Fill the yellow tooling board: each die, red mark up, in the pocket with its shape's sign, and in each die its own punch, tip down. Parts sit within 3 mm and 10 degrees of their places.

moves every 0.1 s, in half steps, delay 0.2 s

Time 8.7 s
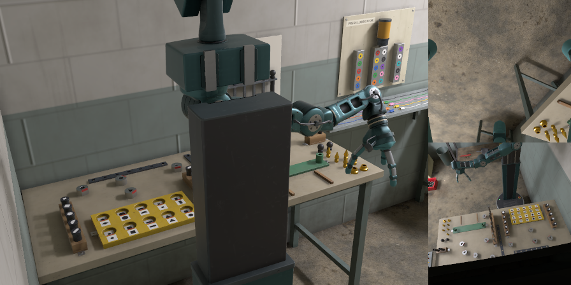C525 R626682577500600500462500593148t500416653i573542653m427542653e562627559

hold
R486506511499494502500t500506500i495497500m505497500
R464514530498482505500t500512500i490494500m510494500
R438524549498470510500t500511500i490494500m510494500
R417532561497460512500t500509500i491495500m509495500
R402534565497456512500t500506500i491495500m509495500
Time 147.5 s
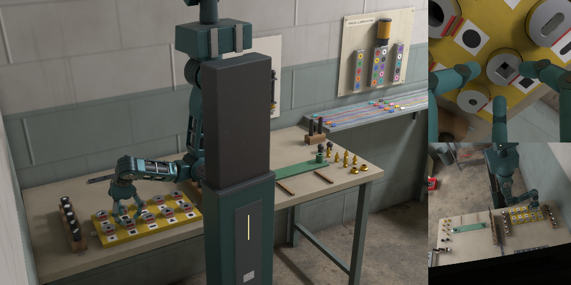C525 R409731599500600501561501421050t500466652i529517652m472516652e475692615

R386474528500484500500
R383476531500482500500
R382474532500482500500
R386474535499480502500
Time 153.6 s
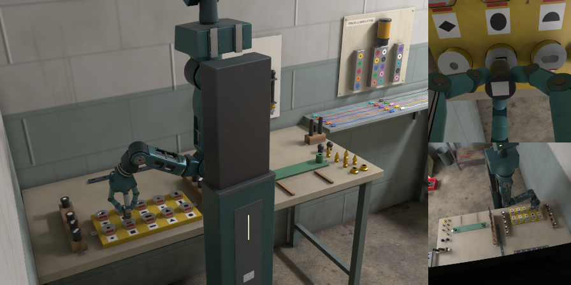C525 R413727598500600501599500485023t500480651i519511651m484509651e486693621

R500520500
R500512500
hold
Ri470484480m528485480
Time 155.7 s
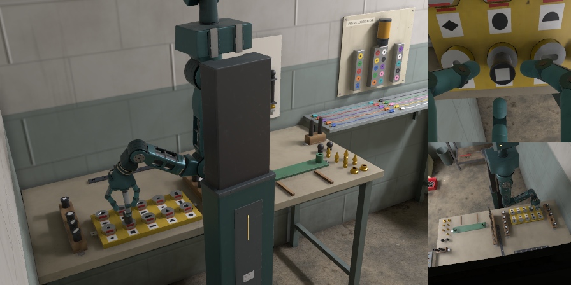C525 R411722597499600500599501485054t500465652i531518652m469518652e482693619

R412496451500496500500
R402502444500494500500
R402504444500494500500
R407506448499494502500
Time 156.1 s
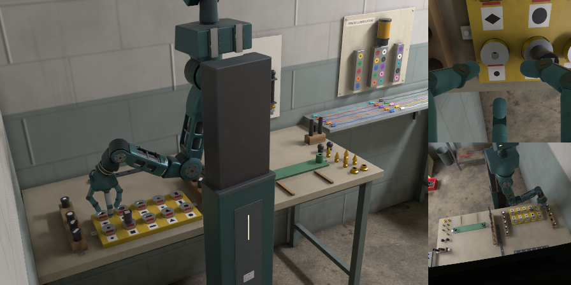C525 R393720587500600501599500489054t500465652i531518652m469518652e464689611

R417508452499494502500
R436512463
R455514474499498502500
R478510487
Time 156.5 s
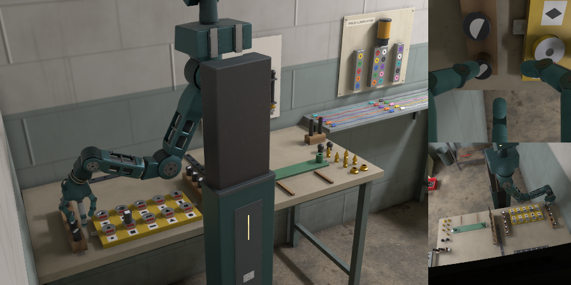C525 R374722576501600501600500492054t500465652i531518652m469518652e449682603

R493504495
hold
hold
R500512500t500501500i498499500m502499500
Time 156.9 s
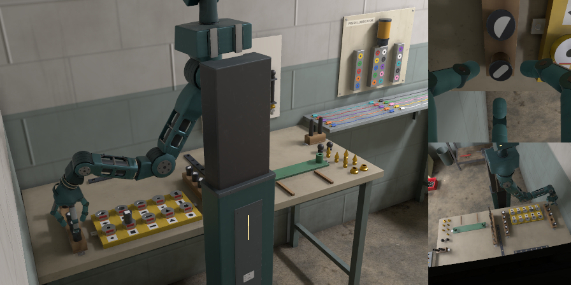C525 R372723575500600500600500493054t500465652i531518652m469518652e447681602

R500526500t500504500i496498500m504498500
R500534500
R502538501i496498500m504498500
R502532501t500503500i496498500m504498500
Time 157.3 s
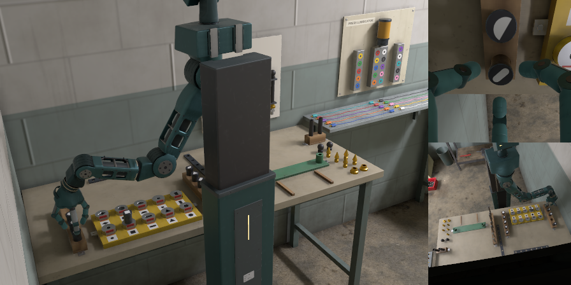C525 R372728575500600500600500493048t500468652i528516652m472516652e448681602

R502524501t500503500i496498500
R500512500t500503500i496498500m504498500
R500504500t500503500i496498500m504498500
Rt500503500i496498500
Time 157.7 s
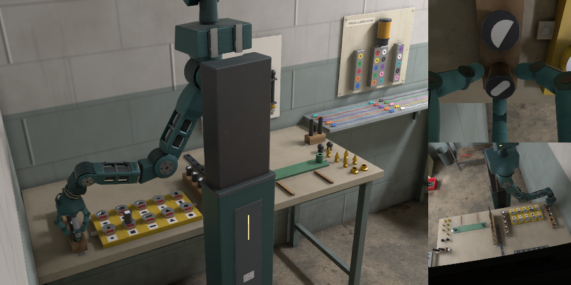C525 R372733575500600500600500493039t500472652i524514652m476514652e449682603

Rt500503500i496498500m504498500
Rt500503500i496498500m504498500
Rt500503500i496498500
Rt500503501i499499500m504498500
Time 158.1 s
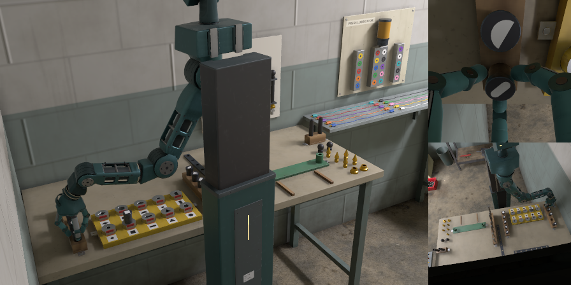C525 R372733575500600500600500493030t500475652i520512652m480511652e449682603

Rt500503501i501500500m499500500
Rt500504501
Rt500504498i493496497m506496497
Rt500512493i481489490m519489490
Rt500520488i472484482m529483481
Rt500516492i478487487m524487486
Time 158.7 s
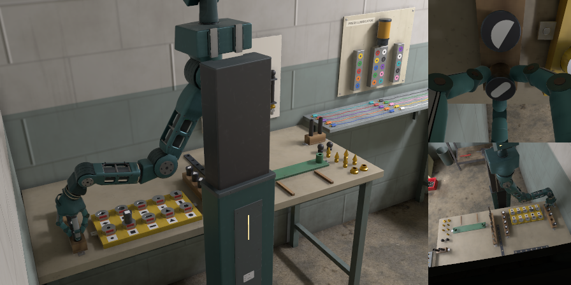C525 R372733575500600500600500493025t500480652i518511652m482511652e449682603

hold
hold
R500494500
R500490500i478488488
R498476499
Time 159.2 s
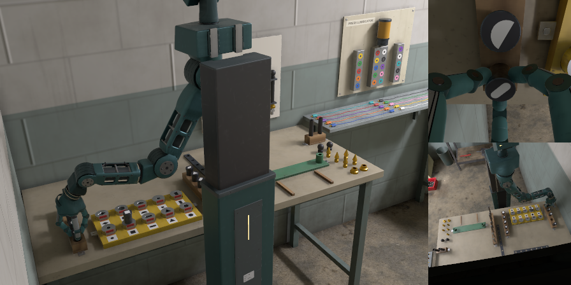C525 R372733575500600500600500493024t500480651i518510652m482510652e449682603

R500464500
R506458502t500516492i476488486m525486485
R515460503498504499500t500518491i474486484m527485483
R543466508500512497500t500521489i471484481m530483480
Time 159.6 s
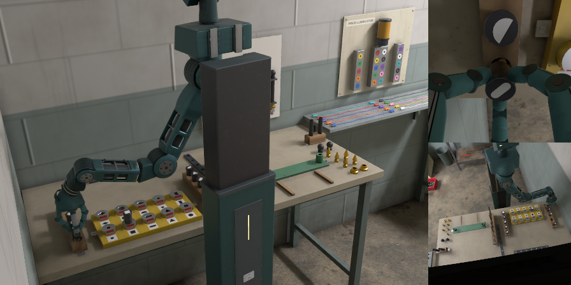C525 R373726575500600500600500492023t500480651i518510652m482510652e448681602

R573472517500522497500t500522488i470484479m531482478
R602482525498530496500i470484479
R619486529499534494500i470484479
R624490533499536494500i470484479
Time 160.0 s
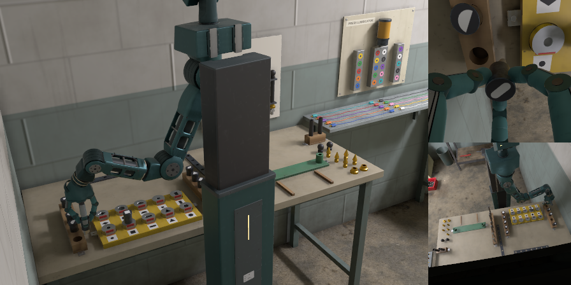C525 R387721578501600499597499478023t500481651i517510652m482510652e457686605

R621492536496536495500i470484479
R617494545498538496500i470484479
R612496556501540496500i470485479
R589504575504542498500i470485479
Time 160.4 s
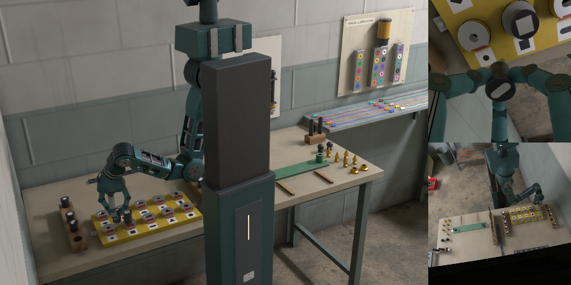C525 R416719588503600496586496449023t500481651i517510652m482510652e475692613

R565514589506542502500i470485479
R544522580508534503500i470485479
R528526558506524502500i470485479
R513518531504514501500i469485479
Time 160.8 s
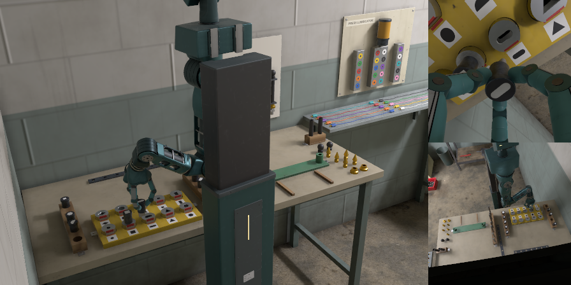C525 R429722605500600498569499427023t500481651i517510652m482510652e490693623

Ri469485479
Ri469485479
Ri469485479
Ri469485479
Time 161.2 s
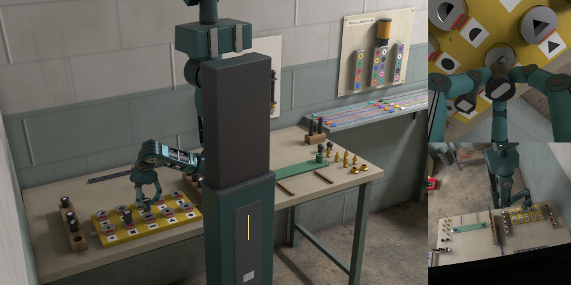C525 R430724607500600500566500425023t500481651i517510652m482510652e493693625

R499500502497498498500i469485479
R499504502493498495500i469486479
R500506500i469486479
R500508500i469486479
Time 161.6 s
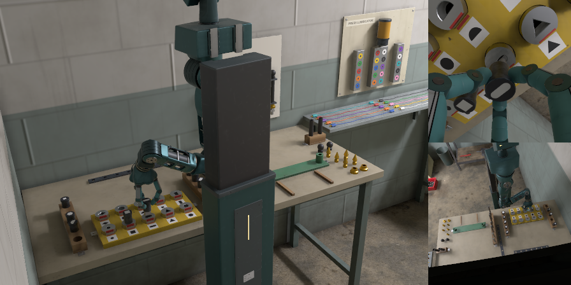C525 R430725607502600497566497425023t500481651i517510652m482510652e493693625

R502512501i469486479
R502514501i469486479
R502518501i469486479
R500520500i469486479
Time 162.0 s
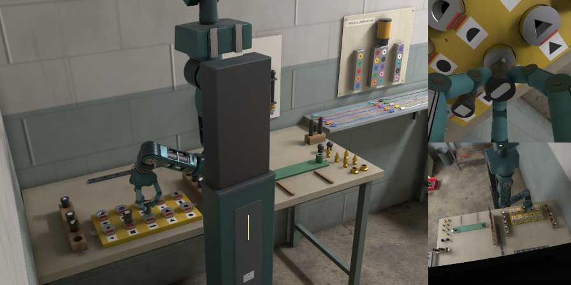C525 R430727607502600497566496425023t500481651i517510652m482510652e494693626

R500514500i469486479
Ri469486479
Ri469486479
Ri469486479
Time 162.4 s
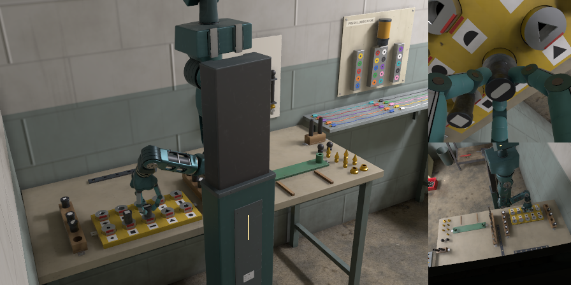C525 R430731607502600497566497425023t500481651i517510652m482510652e495693626

R500500500t499517492i474488485m526485484
R500502500t500507497i489495495m511494495
R500504500t500499500i501500500m499500500
Rt500499500
Rt500498500i501501500m499501500
R500502500t500498500i501501500m499501500
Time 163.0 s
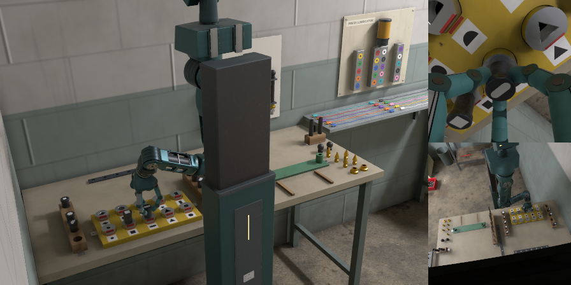C525 R430731607502600497566497425028t500478652i519511652m480511652e495693626

Rt500495500i504503500m496503500
Rt500489501i511506500m490506500
R500498500t500489501
R500484500m493504500
R500466500
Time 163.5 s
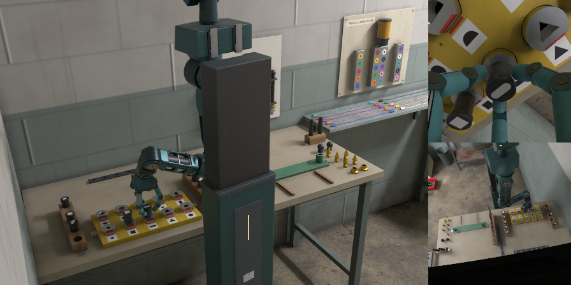C525 R430731607502600497566497425046t500469652i528516652m473516652e495693626

R498458499
R492458497500498500500t500499500
R468462490500492500500
R440468480502484501500
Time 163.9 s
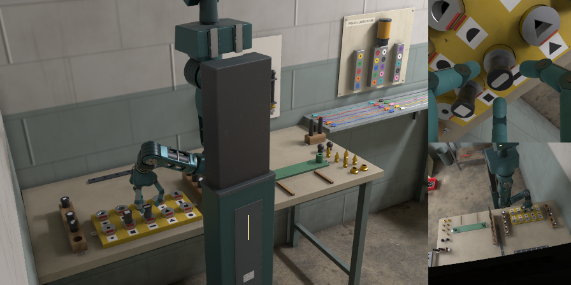C525 R430723607502600497567497426053t500465653i531518652m470518652e492693624

R412482473502476501500
R391494468502472501500
R382502466502470501500
R382504466500468503500
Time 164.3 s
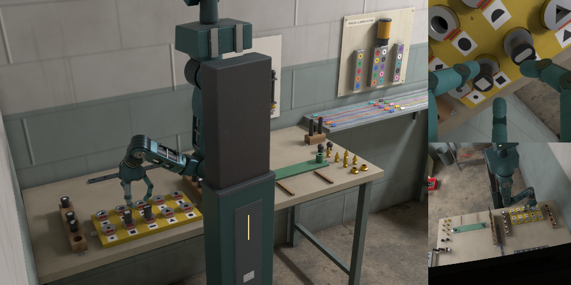C525 R412719601502600498578498437054t500465653i531518652m470518652e476692616

R383502465500468503500
R382502466500468503500
R386504467500470503500
R394506470499472504500
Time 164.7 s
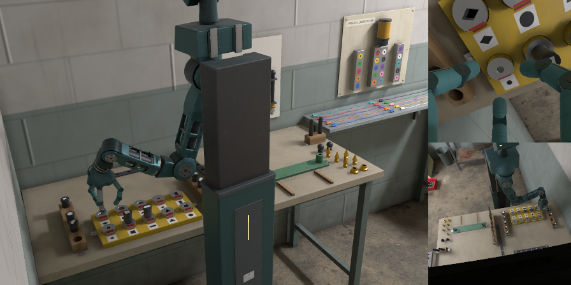C525 R389719595502600500589498455054t500465653i531518652m470518652e457687609

R415514475499476504500
R441520483498484503500
R471516492499492502500
R492506497
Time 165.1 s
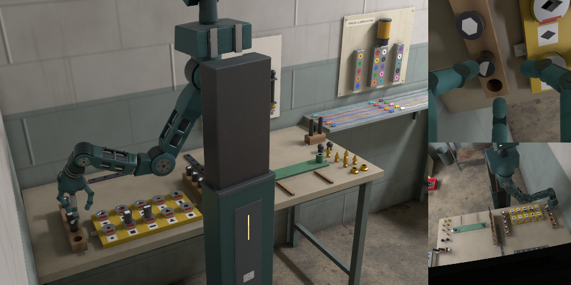C525 R367722589501600500597499474054t500465653i531518652m470518652e444680606

hold
R501500498499500502500
R500502500t500502500i498499500m502499500
R500512500t500505500i496498500m504498500
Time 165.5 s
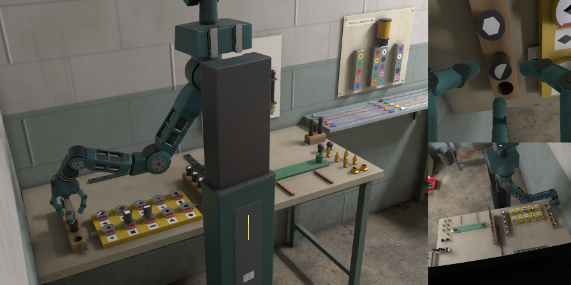C525 R366723588500600500597500476054t500465653i531518652m470518652e443679606

R500526500t500505500
R501534498t500505500i496498500m504498500
R501538498t500505500i496498500m504498500
R502534501t500505500i496498500m504498500
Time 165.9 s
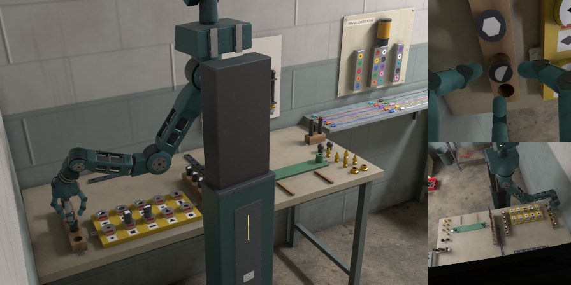C525 R366728588500600500597500476045t500470653i527516652m473515652e444680606

R502526501t500505500i496498500m504498500
R500514500t500505500i496498500m504498500
Rt500505500i496498500m504498500
Rt500505500i496498500m504498500
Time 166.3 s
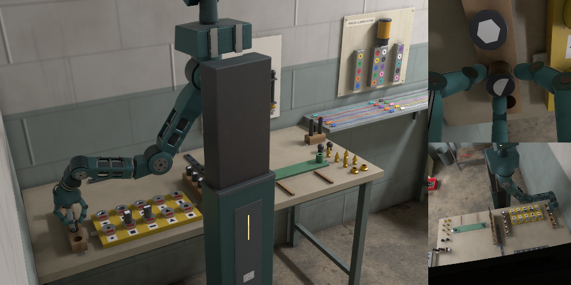C525 R366733588500600500597500476034t500476653i523513652m478513652e444680606

Rt500505500i496498500m504498500
Rt500500499i500500499m504498500
Rt500499500i500500499m504497500
Rt500510496i489494495m510494495
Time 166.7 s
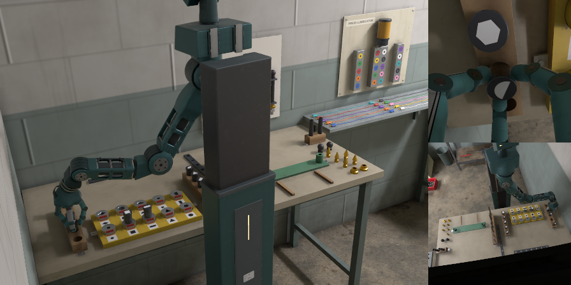C525 R366733588500600500597500476027t500480653i521512653m481511653e444680606

Rt500519492i479488489m518489489
Rt500521490i476486487m520488487
R500496500
R500490500
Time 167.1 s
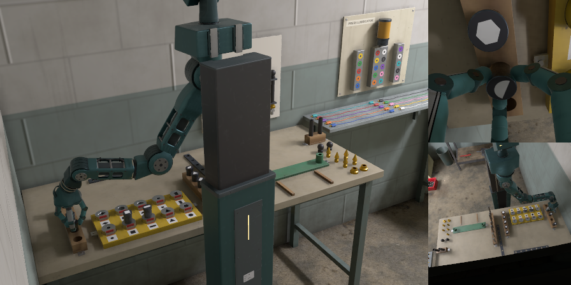C525 R366733588500600500597500476024t500481652i520511652m484509652e444680606

R500476500
R500464500
R503460502t500521489i474484485m523487485
R509460509500504500500t500524487i472483482m525485482
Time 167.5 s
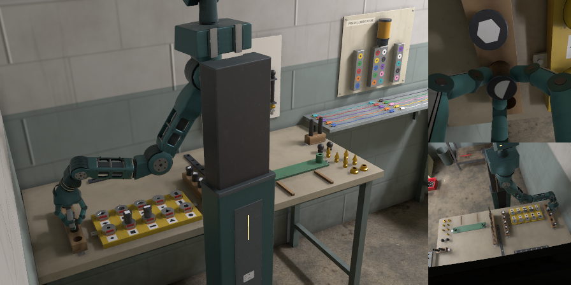C525 R366730588500600500597500476023t500481652i520511652m484509652e444680606

R528466527500518500500t500526485i469481479m528484479
R550474547500530497500i469481479m528484480
R574482566500542497500i469481479
R587488578501550498500i470481479
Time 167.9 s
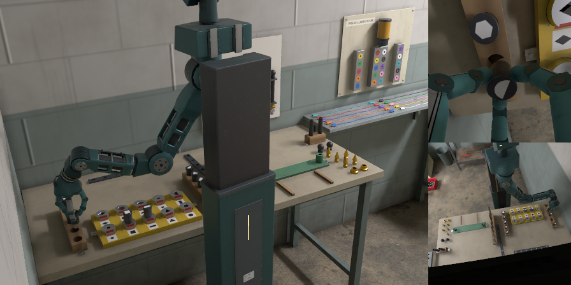C525 R372722593500600499593499464023t500481652i519511652m484509651e448683608

R595492581501554498500i470481479
R596494579500554497500i470481479
R596496576501554498500i470481479
R597498575501554498500i470481479
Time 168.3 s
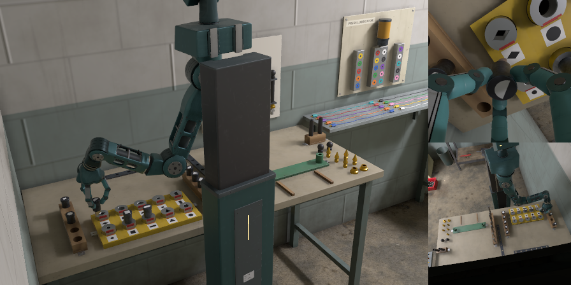C525 R389720608500600499576499435023t500482652i519511652m484509651e462689615

R595500571501554498500i470480479
R591504566503552500500i470480479
R572516550503540500500i470480479
R550526533501526498500i470480479
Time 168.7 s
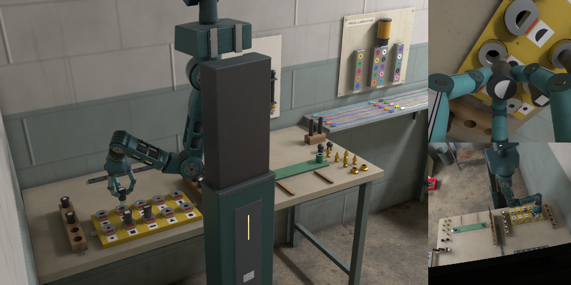C525 R412720626499600499540499408023t500482652i519511652m484509651e477693620

R527518517501514498500i470480479
R508506506i470480479
Ri470480479
R500500500501500498500i470480479
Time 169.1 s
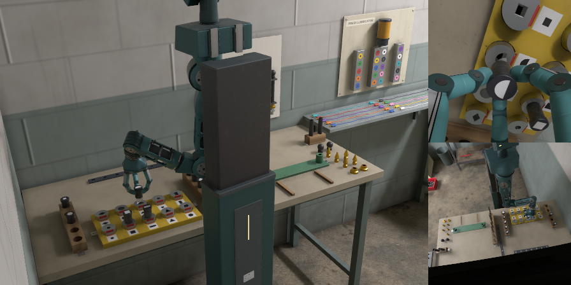C525 R419724630499600499528500404023t500482652i519511652m484509651e483693621

Ri470480479
R498500499501506498500i470480479
R497502500501512496500t501526485i470480479
R496506502501510496500t501526485i470479479
